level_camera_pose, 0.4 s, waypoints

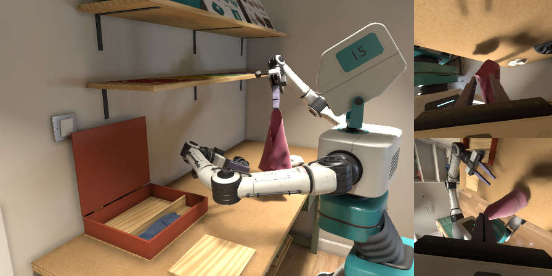R 298 192 1285, -12 72 -68, 36 67 65, 2. L 147 427 1170, 82 40 40, -44 0 90, 40. Base. Camera 596, 0 25 97, 100 1 0
R575548571488572432536567565002 L537607542582540540456500590040 B500500500

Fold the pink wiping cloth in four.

R575548564495572431530567568003 L539605541587540528469500595036
